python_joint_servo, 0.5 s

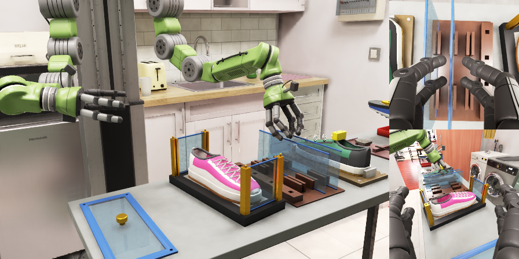R joints 26 -1 40 63 124 -121 52, 559 -160 272, 34 93 -15, 94 -35 0, 126, tips 19 -74 147, 18 74 147, -18 74 147, -18 -74 147. L joints 15 7 43 56 36 -95 104, 661 325 146, 47 1 -88, 1 -100 0, 22, tips 18 18 147, 18 -19 147, -18 -19 147, -18 18 147. Torso joints 826. Base. Camera 1422 -411 448, -85 46 -27, 48 88 -2
right.servo_j([0.462, -0.019, 0.697, 1.098, 2.164, -2.110, 0.904])
right.gripper.move(0.126)
right.move_thumb(0.019, -0.074, 0.147)
right.move_index(0.018, 0.074, 0.147)
right.move_middle(-0.018, 0.074, 0.147)
right.move_ring(-0.018, -0.074, 0.147)
left.servo_j([0.268, 0.131, 0.752, 0.979, 0.623, -1.658, 1.819])
left.gripper.move(0.022)
left.move_thumb(0.018, 0.018, 0.147)
left.move_index(0.018, -0.019, 0.147)
left.move_middle(-0.018, -0.019, 0.147)
left.move_ring(-0.018, 0.018, 0.147)
torso.move(0.826)
base.move(0.000, 0.000, 0.000)

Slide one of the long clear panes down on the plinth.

left.servo_j([0.291, 0.154, 0.686, 0.935, 0.629, -1.564, 1.755])
left.gripper.move(0.004)
left.move_thumb(0.018, 0.009, 0.147)
left.move_index(0.018, -0.010, 0.147)
left.move_middle(-0.018, -0.008, 0.147)
left.move_ring(-0.018, 0.007, 0.147)
